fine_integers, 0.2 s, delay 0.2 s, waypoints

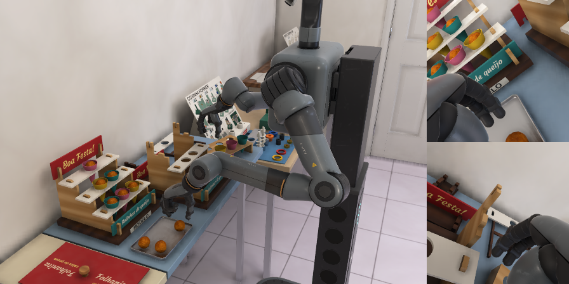R 424 -62 185, 0 1 -100, 97 -23 0, 56, tips 17 11 124, 27 83 125, 6 83 125, -13 40 67. L 342 327 69, 0 -1 -100, -100 -3 0, 46, tips 16 -15 124, 26 -78 125, 6 -78 125, -13 -40 67. Base. Camera -256 1287 837, 40 -81 -42, -90 -44 -1
42385,-6173,18518,-24567,-19522,-140,5602,1717,1059,12358,2687,8325,12494,560,8298,12480,-1310,4015,6659,34233,32681,6927,22524,-21813,122,4623,1638,-1516,12375,2637,-7806,12502,560,-7772,12454,-1309,-4006,6659,0,0,0

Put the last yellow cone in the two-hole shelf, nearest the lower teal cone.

42036,-13222,13962,-25639,-18065,19,5596,1726,1023,12359,2696,8272,12494,560,8322,12496,-1332,4017,6607,34242,32665,6937,22533,-21816,115,4670,1648,-1475,12376,2678,-7875,12498,560,-7831,12449,-1315,-4005,6669,-2,-1,1
